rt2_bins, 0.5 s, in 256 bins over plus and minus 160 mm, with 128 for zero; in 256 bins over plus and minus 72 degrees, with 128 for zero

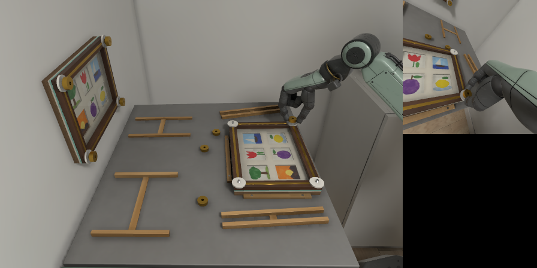R 567 81 833, 3 0 -100, 99 11 3, 6, tips 13 38 149, 26 73 150, 8 54 84, -13 50 75. Base. Camera 186 765 1306, 63 -52 -58, -66 -75 -4

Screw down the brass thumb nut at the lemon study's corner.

0 128 128 128 128 128 128 223 127 115 131 125 141 131 128 128 128 128 128 128 128 128 128
